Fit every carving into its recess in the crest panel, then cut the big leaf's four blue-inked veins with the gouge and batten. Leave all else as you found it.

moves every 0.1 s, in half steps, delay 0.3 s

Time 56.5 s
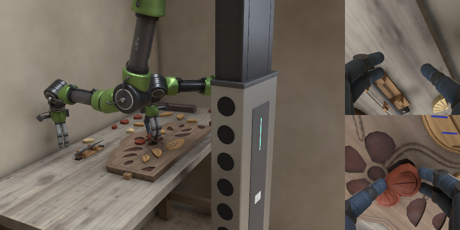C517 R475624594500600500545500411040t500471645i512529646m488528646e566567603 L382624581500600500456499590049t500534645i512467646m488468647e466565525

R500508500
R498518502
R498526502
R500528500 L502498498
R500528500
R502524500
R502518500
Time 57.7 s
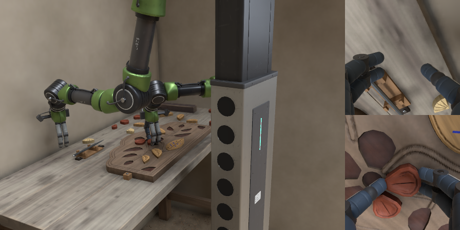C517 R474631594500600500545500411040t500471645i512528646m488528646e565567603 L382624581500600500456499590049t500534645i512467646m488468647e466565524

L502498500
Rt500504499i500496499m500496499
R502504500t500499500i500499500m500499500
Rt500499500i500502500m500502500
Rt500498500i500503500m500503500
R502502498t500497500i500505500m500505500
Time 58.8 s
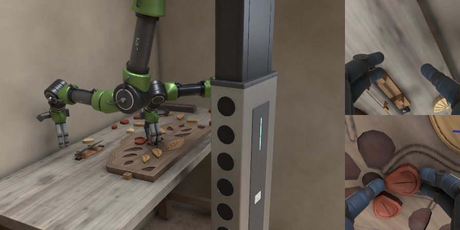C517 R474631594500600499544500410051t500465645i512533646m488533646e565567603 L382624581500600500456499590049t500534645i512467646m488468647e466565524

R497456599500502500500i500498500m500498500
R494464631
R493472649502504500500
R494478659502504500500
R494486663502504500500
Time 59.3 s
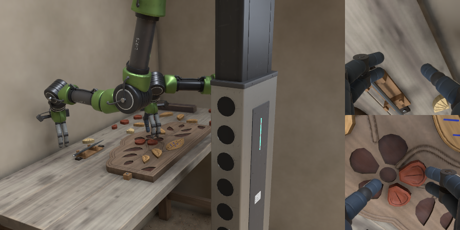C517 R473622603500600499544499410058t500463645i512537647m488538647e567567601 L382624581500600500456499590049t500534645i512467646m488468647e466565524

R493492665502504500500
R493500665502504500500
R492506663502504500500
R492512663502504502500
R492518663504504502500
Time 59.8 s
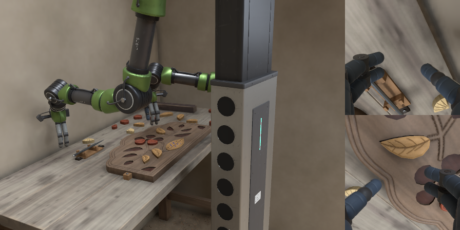C517 R471618635500600499542499409057t500463645i512537647m488537647e561568598 L382624581500600500456499590049t500534645i512467646m488468647e466565524

R493522651504504502500
R494526631502504500500
R497522597
R499514558
hold
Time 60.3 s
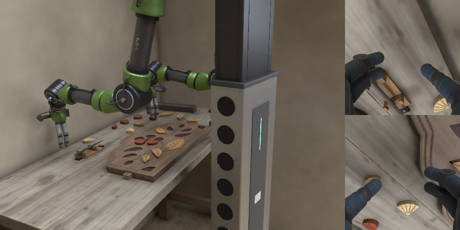C517 R470622666500600499539499408057t500463645i512537647m488537647e548567605 L382624581500600500456499590049t500534645i512467646m488468647e466565524

hold
hold
hold
B500499500
B502492500
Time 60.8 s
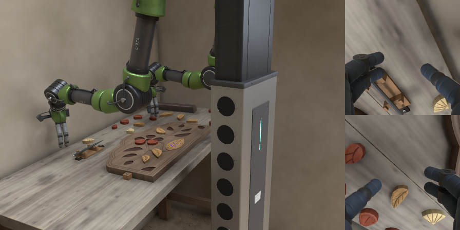C517 R469624676500600499538499408057t500463645i512537647m488537647e545567608 L382624581500600500456499590049t500534645i512467646m488468647e467565524

B506479500
L504498504498500500500 B510464499
B513452499
B514445498
B515443499
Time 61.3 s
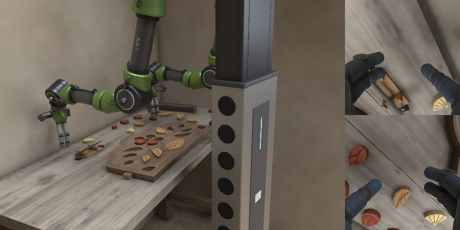C517 R471623680500600500538500408057t500463645i512537647m488537647e548567615 L384624585500600501456499590049t500534645i512467646m488468647e470565532

B514447499
B512455499
R497494490502500500500 B508468499
L497500490 B505483499
hold
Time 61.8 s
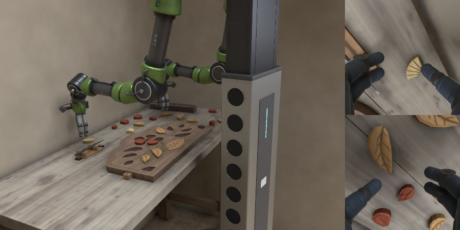C517 R484624707500600499538499407057t500463645i512537647m488537647e559567637 L396624612499600499456500590049t500534645i512467646m488468647e480565555

hold
hold
hold
L505498506500500500500
hold
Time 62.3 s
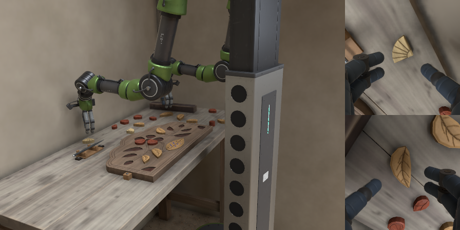C517 R487624714500600500538500407057t500463645i512537647m488537647e563567645 L399624619500600500456500590049t500534645i512467646m488468647e483565563

L502498502
hold
hold
R502536500t500504500i500496500m500496500
R504572504500502500500t500512500i500488500m500488500
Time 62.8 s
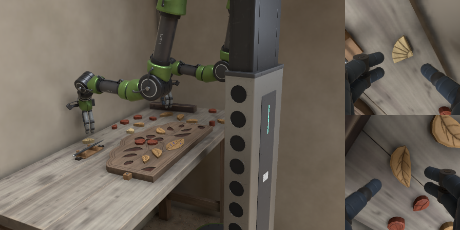C517 R487624715500600500538500407057t500463645i512537647m488537647e563567646 L399624620500600500456500590049t500534645i512467646m488468647e483565563

R507582505i500488500m500488500
R504564504t500504500i500497500m500497500
R502536500t500504499i500497499m500497499
R502516498t500503500i500496500m500496500
Rt500502500i500498500m500497500
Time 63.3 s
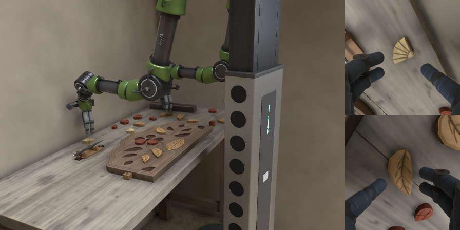C517 R487632715500600500537500407039t500472645i512528647m488528647e562567646 L399624620500600500456500590049t500534645i512467646m488468647e483565563

Rt500504499i500496499m500496499
Rt500508497i500494498m500495498
R502498500t500507498
R502490500t500507498i500494499m500495499
R502478500m500494499
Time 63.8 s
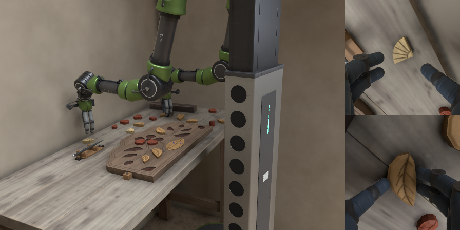C517 R488637715500600500537500407032t500475645i512525646m488524646e562567647 L399624620500600500456500590049t500534645i512467646m488468647e483565563

R502458500
R502442496500504500500
R505434473500524500500
R511434447500548500500
R518442420500572500500
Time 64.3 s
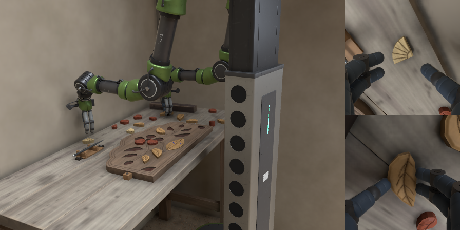C517 R488634715500600500537500407031t500476644i512525646m488524646e562567646 L399624620500600500456500590049t500534645i512467646m488468647e483565563

R521452406500586500500
R522462399502596500500
R524470395500598502500
R526474391501598508500
R527476385502596516500
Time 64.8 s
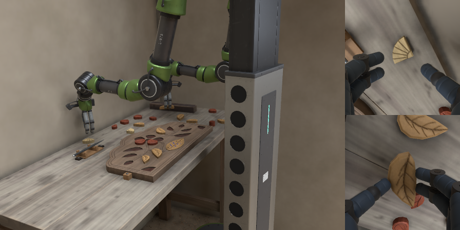C517 R490621703500600500499500400031t500476644i512525646m488524646e565567642 L399624620500600500456500590049t500534645i512467646m488468647e483565563

R529474381501588532500
R533470380501580548500
R533470386496574559500
R534474394488572561500 L504498500
R529482405477574558500
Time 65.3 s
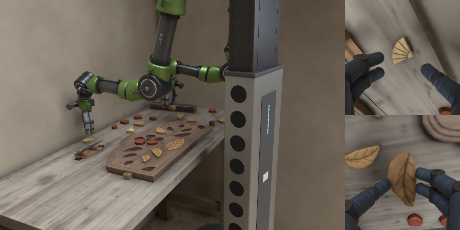C517 R494616681489599504439496421031t500476644i512525646m488524646e574568637 L399624620500600500456500590049t500534645i512467646m488468647e483565563

R526490413469578551500
R521494422462580544500
R519498426455582534500
R517500430450582527500
R517504430448582519500
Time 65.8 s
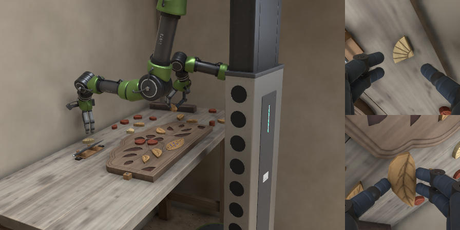C517 R499612661455589510416461462031t500476644i512525646m488524646e595565634 L399624620500600500456500590049t500534645i512467646m488468647e483565563

R517506430447582509500
R515510430446582499500
R515512430447582487500
R513516426448580477500
R513522422452576464500
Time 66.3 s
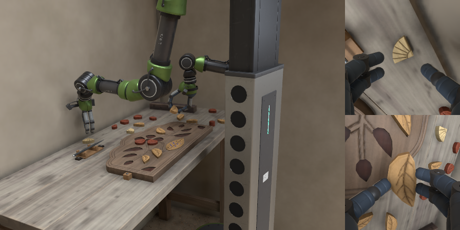C517 R502612648447584510420446526031t500476644i512525646m488524646e603563633 L399624620500600500456500590049t500534645i512467646m488468647e483565563

R514530414457572452500
R515538408468566439500
R517544402476560434500
R515540408485558447500
R514534420491554465500
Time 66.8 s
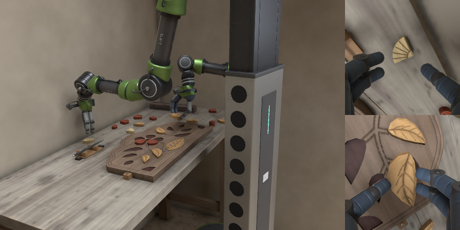C517 R505617632470595505441478578031t500476644i512525646m488524646e596565636 L399624620500600500456500590049t500534645i512467646m488468647e483565563

R513522445494540482500
hold
hold
hold
hold
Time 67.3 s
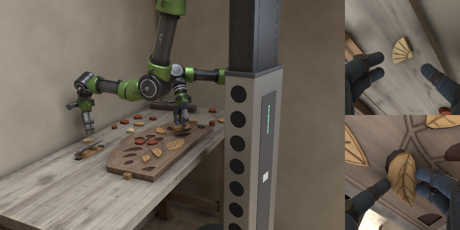C517 R508624617500600501469499595031t500476644i512525646m488524646e589566639 L399624620500600500456500590049t500534645i512467646m488468647e483565563

hold
hold
R504510500 Lt500504500i500496500m500495500
R504520502502498502500 Lt500506500i500494500m500494500
R504528502 Lt500505500i500495500
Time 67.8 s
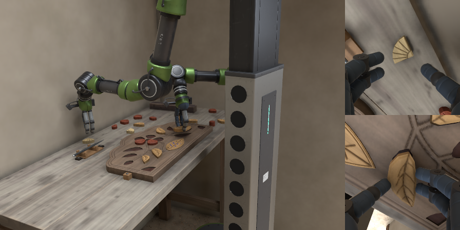C517 R508624616500600500471500596031t500476644i512525646m488524646e589566639 L399624620500600500456500590049t500534645i512467646m488468647e483565563

R502528502
R502528502
R502526500
R500518500
hold
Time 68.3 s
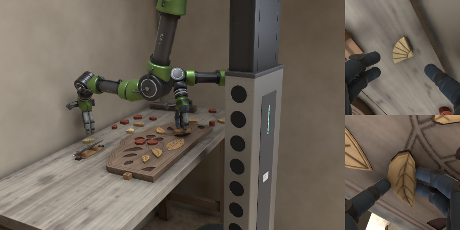C517 R508628616500600501470499596031t500476644i512525646m488524646e589566639 L399624620500600500456500590059t500539645i512462646m488463647e483565563

hold
hold
R502504500t500505499m500496499 L500538500500506500500t500496500i500504500m500504500
Rt500502500i500498500m500499500 L500572502500510500500t500488500i500512500m500512500
Rt500499500i500501500m500501500 L500582502500510500500t500488500i500512500m500512500
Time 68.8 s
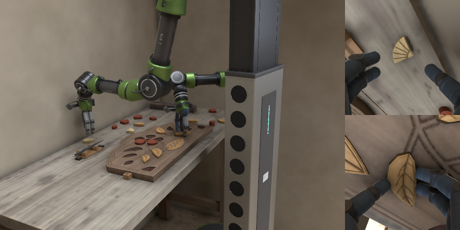C517 R508631616499600501470499596031t500476644i512525646m488524646e589566639 L399624620500600500456500590060t500539645i512462646m488462646e483565563

Rt500498500i500502500m500502500 L500564502t500499500i500501500m500501500
R502502500t500496500i500504500m500504500 L502536500t500496499i500503499m500504499
R502494500t500495500i500505500m500505500 Lt500496500i500504500m500504500
R502470500t500485501i500514501m500515501 Lt500497500i500502500m500502500
R503446506500502500500t500483501i500515500m500516500 Lt500495499i500504499m500504499
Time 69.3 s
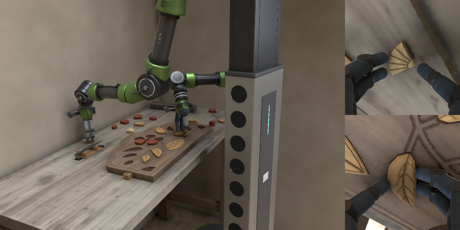C517 R508631616499600501470499596033t500475644i512526646m488525646e589566639 L399636620500600500461500592042t500530645i512471647m488471647e481564564

R506440538500518500500t500489501i500510500m500511500 Lt500493498i500506499m500506499
R511448575500536500500t500496500i500504500m500504500 Lt500493498
R518460609500554500500 L502490500t500492498i500506499m500507499
R524466628500562500500 L502478500i500506499
R529472638500566500500 L502458500
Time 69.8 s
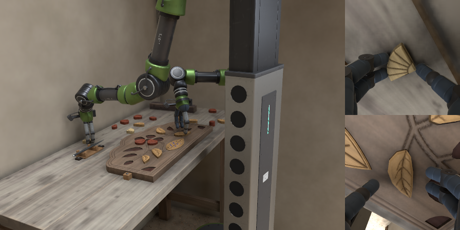C517 R508625618499600501472499596065t500458645i512540646m488540646e590566639 L399637620500600500461500592035t500526645i512474646m488474646e481564564

R533478639502566500500 L508442499500502500500m500507498
R538482641502566500500 L537434505500512500500
R542486641502566498500 L575436509500524500500
R546490642502566500500 L614442517500536500500
R552492646502568500500 L640452519500542500500
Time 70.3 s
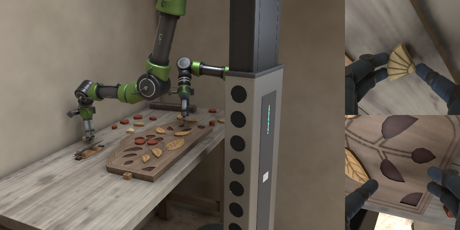C517 R513618645500600500516500599066t500458645i512541647m488541647e595564627 L400631620500600500461500592034t500526645i512475646m488475646e483565563

R561496649502570500500 L655462521500548500500
R567500654502572498500 L661470523500550498500
R575506656502572498500 L665476522500550498500
R579510655502574498500 L665482522500550498500
R587514652502574498500 L665486522500552498500
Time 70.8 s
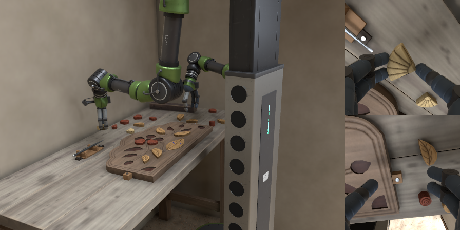C517 R521616670499600499555501584066t500458645i512541647m488541647e588565620 L420621624499600500483500598034t500526645i512475646m488475646e495567558

R593516648502574500500 L667490524500552498500
R598522645502574500500 L667494524500552498500
R602526639502572500500 L667498522502552498500
R594526622502566498500 L667502522502552498500
R580524597502554498500 L667506522502552498500
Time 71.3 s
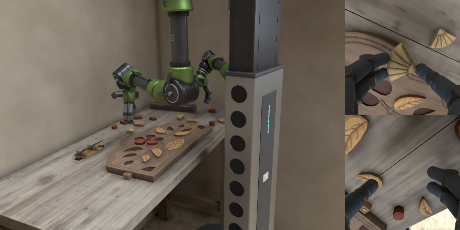C517 R538619703499600499591501542066t500458645i512541647m488541647e575567629 L456617629499600500521501598034t500526645i512475646m488475646e509567545

R554518561502536498500 L665508524500552498500
R529510531 L665512522500550498500
L665516522500550498500
L667518522502550498500
R502498500 L667522522502552498500
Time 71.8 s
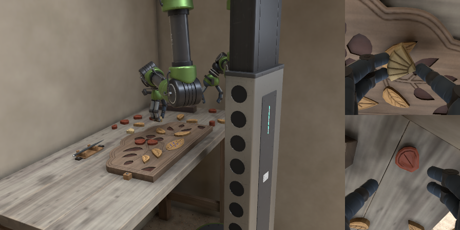C517 R554623724499600499600501505066t500458645i512541647m488541647e573568639 L488618634499600500554501584034t500526645i512475646m488475646e507566538

L663524523500550498500
L645526520500544498500
L620524517500536498500
L579518510500524496500
hold
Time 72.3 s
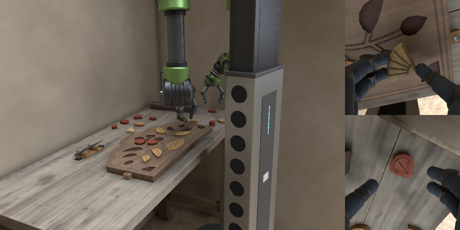C517 R555624725500600500600500504066t500458645i512541647m488541647e573568639 L520622638499600500579501561034t500526645i512475646m488475646e502567543

hold
L506500499502502498500
hold
hold
R498538500502498500500t500509500i500492500m500492500 L502510498500502500500
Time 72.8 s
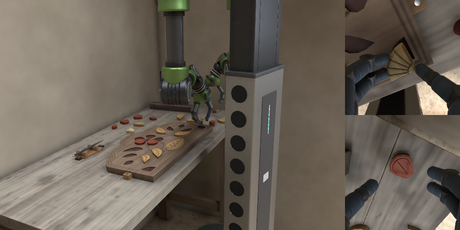C517 R555624725500600500600500504066t500458645i512541647m488541647e573568639 L533625640500600499587500550034t500526645i512475646m488475646e502568547

R498572502502494500500t500512500i500488500m500488500 L502520500500504500500
R498582502t500512500i500488500m500488500 L502528500
R498564500t500502500i500498500m500498500 L500530500500504502500
R500536498t500505499i500496499m500496499 L500528498
Rt500501500i500499500m500499500 L500526498
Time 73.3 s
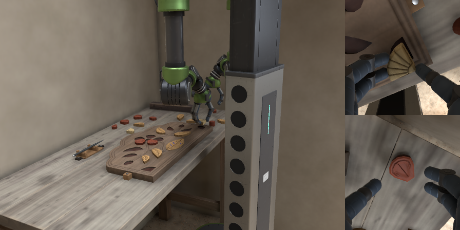C517 R555630725500600500600500505049t500467645i512533647m488533647e573568640 L533626641500600500587500549034t500526645i512475646m488475646e502568547

R500504498t500504499i500496499m500496499
Rt500506499i500494499m500494499 L500510496
R500500498t500508498i500493499m500493499
Ri500494499m500494499
Rt500508498i500494499m500494499
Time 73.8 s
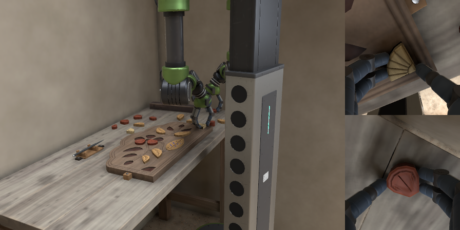C517 R554637725500600501600500506041t500471645i512529646m488529646e573568641 L533631641499600500588500547034t500526645i512475646m488475646e502568548

hold
R502494498 Lt500497499i500503499m500504499
R502486498 L502506498t500501500i500500501m500501500
R500480498 Lt500501500i500498500m500499500
Lt500502500i500497500m500497500
R500478498 L500504496t500504500i500495500m500496500
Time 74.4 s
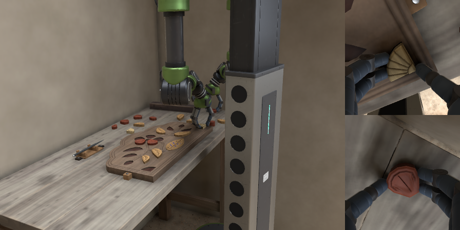C517 R554637725500600501600500506039t500472645i512528646m488528646e573568641 L533631641499600500588500547034t500526645i512475646m488475646e502568548

R500462498 L500500496t500510501i500490501m500491501
R489446491500498500500 L500484496t500518501i500482501m500483501
R468440477500496500500 L500458496t500519500i500482500m500482500
R442444459500494500500 L487430491500510500500t500510500i500489500m500490500
R420452443500490500500 L462408480500530500500t500501500i500499500m500499500
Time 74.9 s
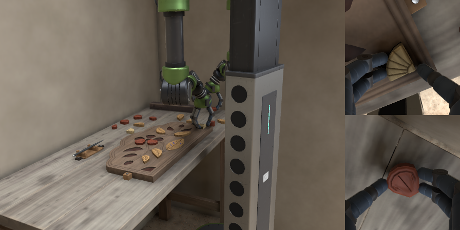C517 R554632725500600501600500506039t500472645i512528646m488528646e573568640 L533631641499600500588501547047t500532645i512469646m488469646e502568548

R409460430500490500500 L428404467502554500500t500497500i500503500
R404468425500488502500 L399410453504576500500
R404474421500488502500 L376422442515586505500t500498500m500502500
R404480419498488502500 L359432433531584511500m500501500
R404482417500488502500 L359442429548578519500
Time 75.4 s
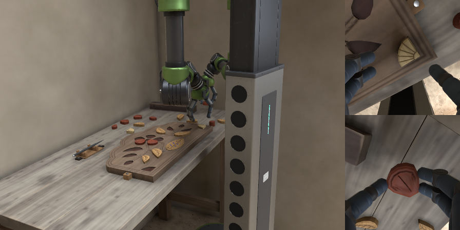C517 R541622717501600501599499512039t500472645i512528646m488528646e574568632 L527617638500600501595500531070t500544645i512457647m488457647e502567546

R405486413500488502500 L365452431557568531500
R409486410500488502500 L381460433559566545500
R411488410498488502500 L396468440552564555500
R411490410498488502500 L407476449538568565500
R413494410498488500500 L417484456525570570500
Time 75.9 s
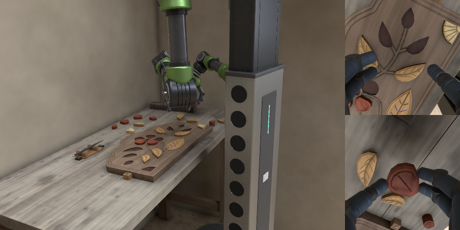C517 R524618702500600501598499519039t500472645i512528646m488528646e578567627 L502605628496597524598508483067t500543645i512458647m488458647e507566535

R415496408500488500500 L424488463511572573500
R417498406500490502500 L428492465501572572500
R418498401500490502500 L430494467489574571500
R422500399498490502500 L433498468478574568500
R424500397498488502500 L433500470468574563500
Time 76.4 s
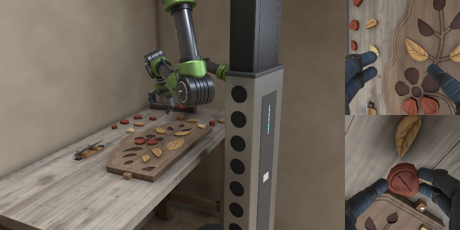C517 R504617683501600501596499528039t500472645i512528646m488528646e584567628 L481600618478580556565555447067t500543645i512458647m488458647e519560518

R426502397498488502500 L433502470457574556500
R426504397498488502500 L429504471448574549500
R428506396498488502500 L423506469440572542500
R432508394498488500500 L415512468433570531500
R433508392500488500500 L404516465427566519500
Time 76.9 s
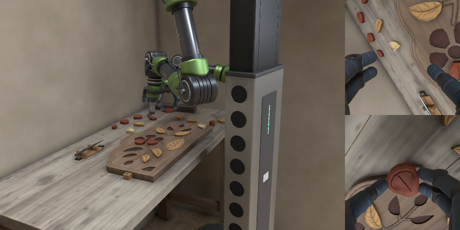C517 R489617663500600501594500535039t500472645i512528646m488528646e583567634 L468600612473579556503558419067t500543645i512458647m488458647e519560519

R437510390500488500500 L390524460424564503500
R439510389498490502500 L373532452424562485500
R441512389498490502500 L360536445431566476500
R445512387498490502500 L351536438446574477500
R447514385498488500500 L351534436462586484500
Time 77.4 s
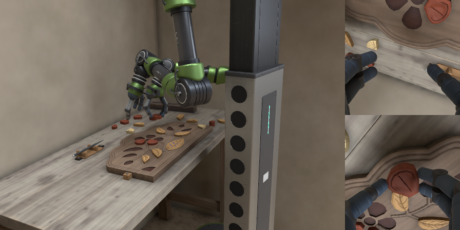C517 R475619641501600501591499542039t500472645i512528646m488528646e575568638 L450603604481594527455516412067t500543645i512458647m488458647e514566537

R450516382498488500500 L355530436479594492500
R457518390500488500500 L370526440490592499500
R465516405500490502500 L391522448496582502500
R475514430 L420516461498562504500
R486508459498496502500 L452510479498538504500
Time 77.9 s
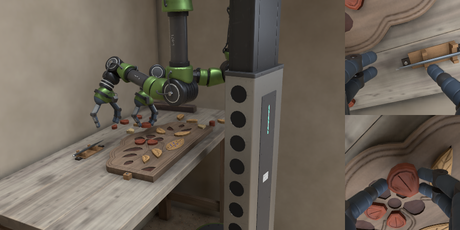C517 R464622621501600500588499548039t500472645i512528646m488528646e566567637 L425610594501600502420502441067t500543645i512458647m488458647e506568550

hold
L494500499500506504500
L500498500
hold
hold
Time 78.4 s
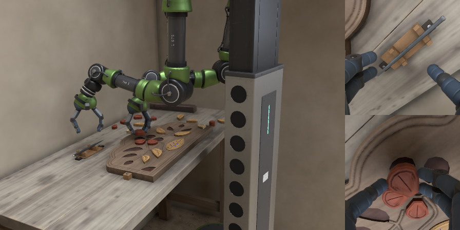C517 R459624608500600500585500552039t500472645i512528646m488528646e559567635 L409614587501600500403501477067t500543645i512458647m488458647e503568553

R502498500
hold
R502496502 L502498504
hold
hold
hold
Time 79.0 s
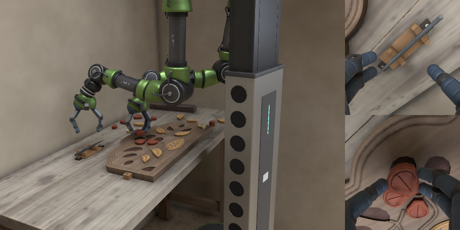C517 R459624608500600500585500552039t500472645i512528646m488528646e559567635 L409614587500600500403500477067t500543645i512458647m488458647e503568552

hold
R502510502
R504520504502502500500
R504528504
R504530502
R502528500
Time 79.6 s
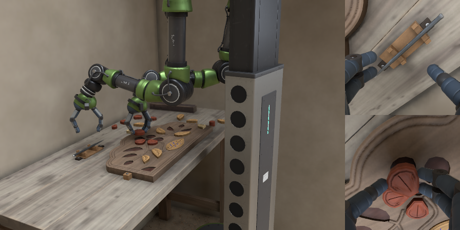C517 R459625608500600500585500552039t500472645i512528646m488528646e559567635 L409613587500600500403500477067t500543645i512458647m488458647e503568553

R502524500
R502518500
hold
hold
hold
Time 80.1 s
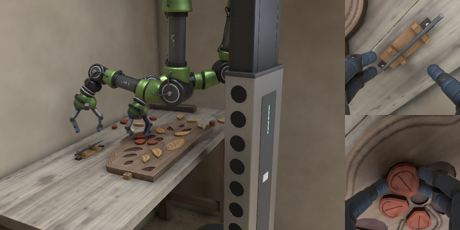C517 R459630608500600501586499552039t500472645i512528646m488528646e559567635 L409613587500600500403500477067t500543645i512458647m488458647e503568553

Rt500505499i500495499m500495499 L502500500
R502504500t500502500i500498500m500498500
Rt500499500i500501500m500501500
Rt500498500i500502500m500502500
R504500502t500497500i500504500m500504500
R504492502t500496500i500505500m500505500 L502498500
R504470502t500496500i500505500
R501446506
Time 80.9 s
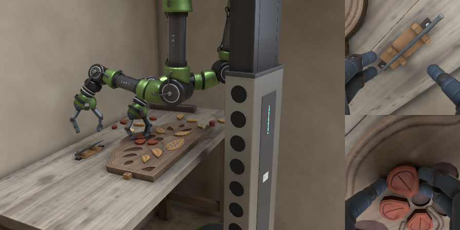C517 R459631608500600501586500552041t500470645i512529646m488529646e558566635 L409614587500600500403500477067t500543645i512458647m488458647e503568553

R481440532498506500500t500498500
R460448566500514500500t500498501
R435460601500522500500m500501501
R423470622500526500500
R414478633500528500500
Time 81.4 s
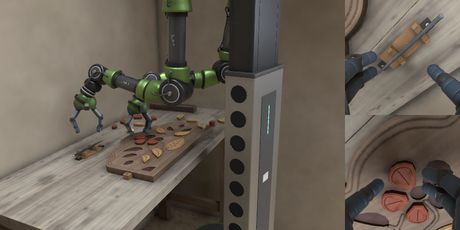C517 R458624611500600500586500550051t500466645i512534646m488534646e557566635 L409614587500600500403500477067t500543645i512458647m488458647e503568553

R413484637500528500500
R413492639500528500500
R413500639502528502500
R415510639502528502500
R416516635502528502500
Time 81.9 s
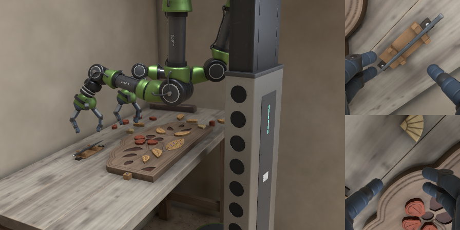C517 R442619635501600500594500534053t500464646i512534646m488535647e543563639 L409614587500600500403500477067t500543645i512458647m488458647e503568553

R427520620500526502500
R441520598500520502500
R464516564
R481508534502506502500
R495502513
